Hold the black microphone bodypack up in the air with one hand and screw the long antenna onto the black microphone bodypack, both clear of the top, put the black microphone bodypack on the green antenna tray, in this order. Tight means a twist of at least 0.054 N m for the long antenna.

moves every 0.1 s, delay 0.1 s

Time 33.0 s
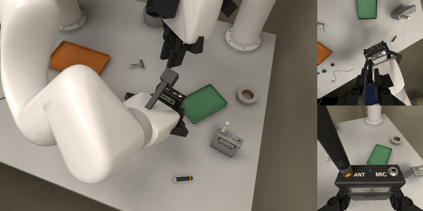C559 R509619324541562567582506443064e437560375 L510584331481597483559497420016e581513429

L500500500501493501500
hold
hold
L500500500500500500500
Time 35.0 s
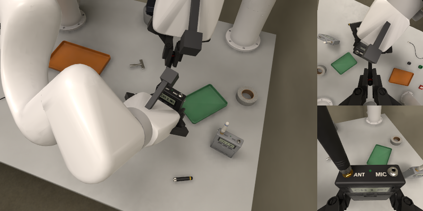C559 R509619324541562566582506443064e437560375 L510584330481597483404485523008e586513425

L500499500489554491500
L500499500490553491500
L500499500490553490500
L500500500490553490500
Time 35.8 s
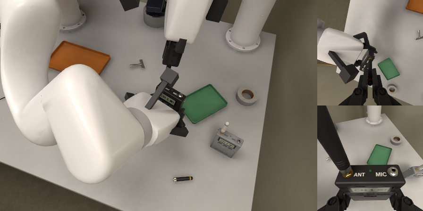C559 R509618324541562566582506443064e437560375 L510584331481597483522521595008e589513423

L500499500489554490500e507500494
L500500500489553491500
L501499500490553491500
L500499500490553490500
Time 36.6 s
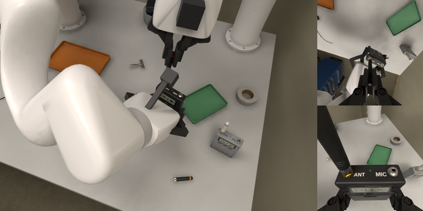C559 R509618324541562567582506443064e437561374 L510584331481597483595514472008e593514419

L500499500493536494509
L500499500496519497500
hold
L500501501500502499500
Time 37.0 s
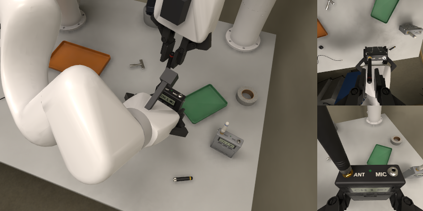C559 R509619324541562567582506443064e437561374 L510584331481597483580505440017e594514419

hold
hold
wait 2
L500500500504478504500
L500500500508455508500
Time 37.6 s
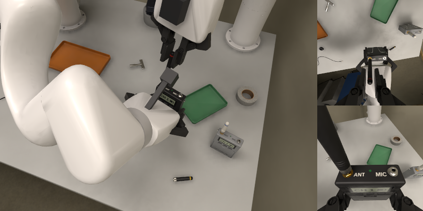C559 R509619324541562567582506443064e437560375 L510584331481597483581506442017e593514419

L499501500511445510500
L500501500511445510500
L500500500511445509500
L500500500511445509500
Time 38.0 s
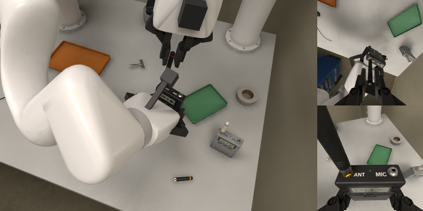C559 R509619324541562567582506443064e437561374 L510584330481597483596522517017e591513421

L500500500511445509500
L501500500510445510500
L500499500510445510500
L500500500511445510500
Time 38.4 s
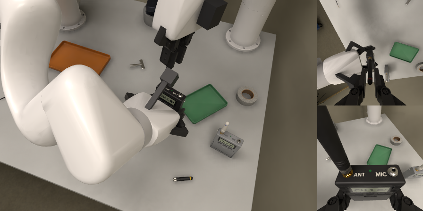C559 R509619324541562567582506443064e437561374 L510584331481597483550525583017e589513423

L500500500511445510500
L500500501511445509500
L500500500511445509500
L499500500510445509500
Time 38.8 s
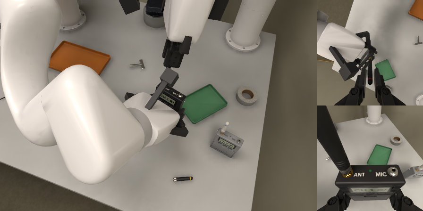C559 R509619324541562567582506443064e437561374 L510584331481597483472511595017e587513424

L500500500510446510500
L500500501510446510500
L501500499511445510500
L499500500511445509500e498500500
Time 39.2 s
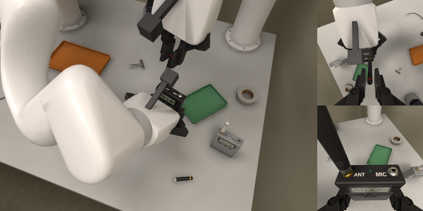C559 R509619324541562567582506443064e437561374 L510584331481597483412491547017e586513425

L500500500511444509500
L500500500511445510500
L500500500510446510500
L500500500510445509500
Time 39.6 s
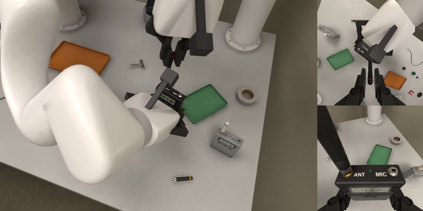C559 R509619324541562567582506443064e437560374 L510584330481597483408476468017e585513426

L499499501511445509500
L500499500511445510500
L500500499510445510500
L500501500511445510500
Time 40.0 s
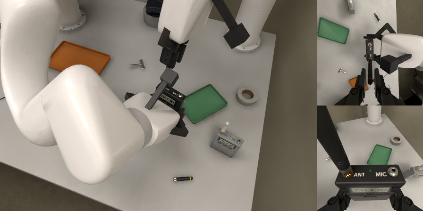C559 R509619324541562567582506443064e437561374 L510584331481597483463477410017e583513428

L500500500511445509500
L501500500511445509500
L499499500510445510500
L501500499510448509483
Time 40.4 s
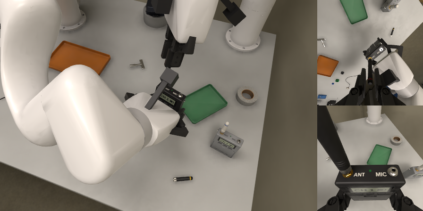C559 R509619324541562567582506443064e437561374 L510584331481597483542492410017e580513429

L500500500507463506500
L500500500504481503500
L500500501501493501500
L500500500
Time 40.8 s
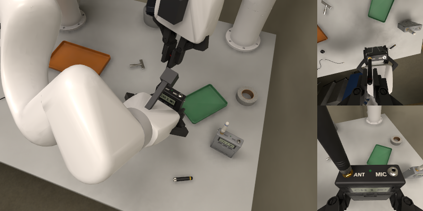C559 R509619324541562567582506443064e437561375 L510584331482597483578504437008e579514430

hold
hold
hold
hold
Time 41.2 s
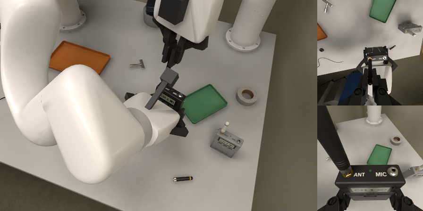C559 R509619324541562566582506443064e437560375 L510584331482597483578504438008e579514430

L500500500496522497500
L500500500492544493500
L500500500490554491500
L500500500489555490500
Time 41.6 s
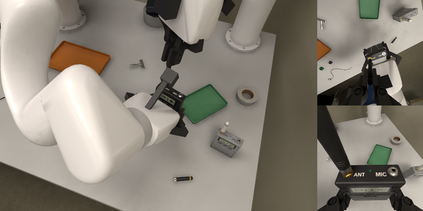C559 R509619324541562567582506443064e437560375 L510584331481597483538491408008e581513429

L500500500489555490500
L500500500489554491500
L500500500489555491500
L500500500489556490500
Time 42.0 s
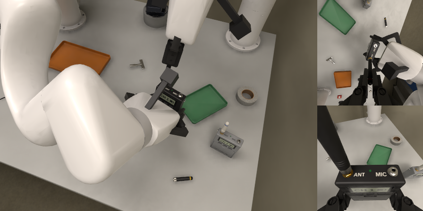C559 R509619324541562566582506443064e437560375 L510584331481597483460476412008e583513428

L500500500489555490500
L500500500489555490500
L500500500489555490500
L500499500489555490500
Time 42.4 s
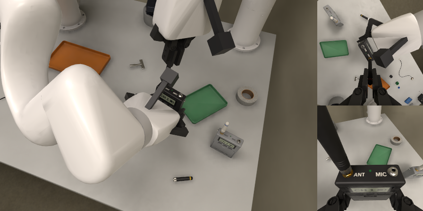C559 R509619324541562566582506443064e437560375 L510584331482597483406477473008e584513426

R499500500501500500500 L500499500490554491500
L500500500490554491500e507500495
L500500500489555490500
R500500499 L500500500489555491500
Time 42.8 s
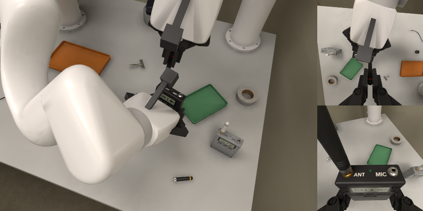C559 R509619324541562567582506443064e437561374 L510584331481597483414492550008e586513424

L500499500489555491500
L500499501489555490500
L500499501489555490500
L500499501490555491500
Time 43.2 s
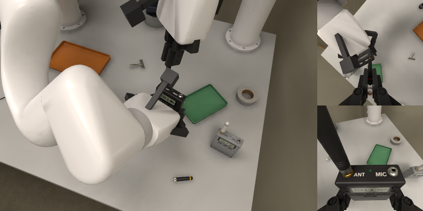C559 R509619324541562566582506444064e437561374 L510584331482597482476513596008e588513423

L500499500490555491500
L500500501489555490500
L500500500489556490500
L500499500490555490500
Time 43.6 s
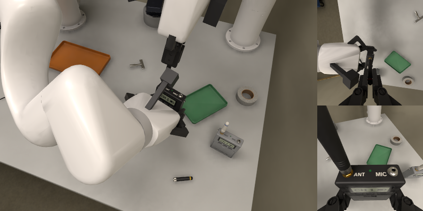C559 R509619324541562566582506443064e437561374 L510584331481597483554525580008e590513422

L500499500490555490500
L500499501489554491500
L500499501489555491500
L500499500489555490500
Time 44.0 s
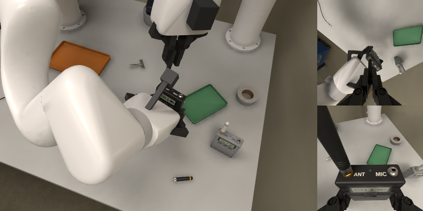C559 R509618324541562566582506443064e437561374 L510584331481597483597521513008e591513421

L500499500490555490500
L500499500490552491510e507501494
L500499500493537494509
L500499500496520497500
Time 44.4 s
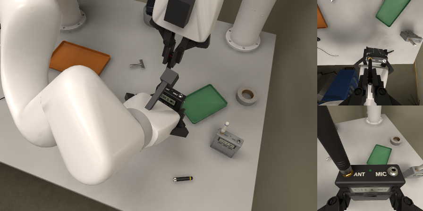C559 R509619324541562567582506443064e437561374 L510584331481597483583507445011e594514419

L500500500
hold
hold
hold
hold
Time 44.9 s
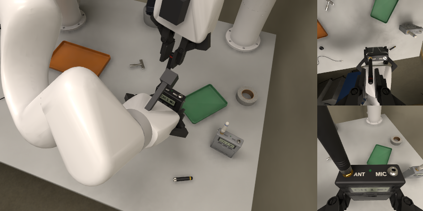C559 R509619324541562567582506443064e437562374 L510584331481597483580505440017e594514419

hold
L500500500504478503500
L500500500509456507500
L499500501511446510500
L500500500511445510500
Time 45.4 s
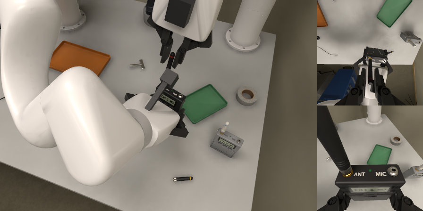C559 R509619324541562567582506443064e437561374 L510584331481597483596514477017e592513420

L500500500510446509500
L500500500510445509500
L500500500511445510500
L500501500511445510500
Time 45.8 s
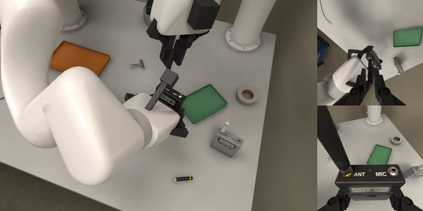C559 R509619324541562567582506443064e437562374 L510584331481597483580525555017e590513422

L501500500511445510500
L500499501511446509500
L501500500511445509500
L499500500510445510500
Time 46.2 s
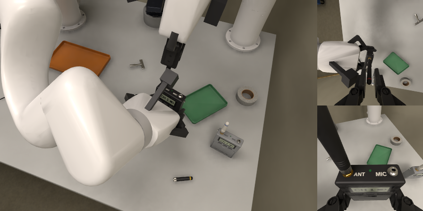C559 R509619324541562567582506443064e437562374 L510584331481597483512519597017e588513423

L500500500510445510500
L500499500510445509500
L500500500511445509500
L499500500511445510500
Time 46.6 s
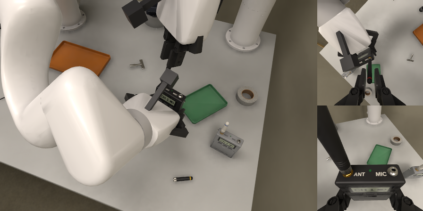C559 R509619324541562567582506443064e437561374 L510584331482597483437502577017e587513425

L500500499511445510500
L500500500511445510500
L500500500510445509500
L500500500510445509500
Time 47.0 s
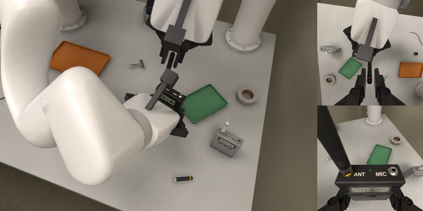C559 R509619324541562567582506443064e437561374 L510584330481597483402482508017e585513426

L499499500510446510500
L501500499511445510500e499500501
L500500501511445510500
L500500500511445509500
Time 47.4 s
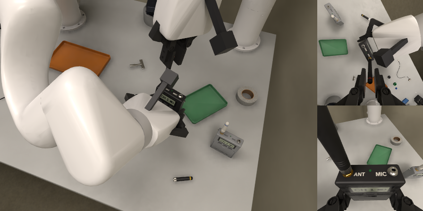C559 R509619324541562567582506443064e437561374 L510584331481597483430475434017e584513427

L500500500511445509500
L500500500511444510500
L500500500510445510500
L500499500510445509500
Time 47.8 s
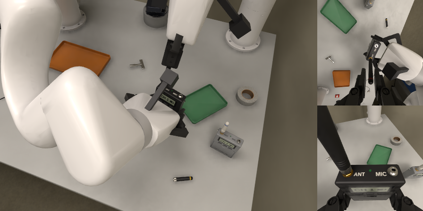C559 R509619324541562567582506443064e437561374 L510584331481597483504483401017e582513428

L500501500511446509500
L500500500510448509483
L500500500507464507500
L500500500504481504500
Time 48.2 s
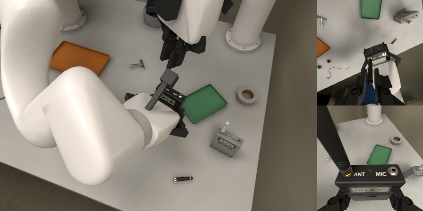C559 R509619324541562567582506443064e437561374 L510584331482597483571501430014e580514430

hold
L499500501500498500500
hold
L500500500
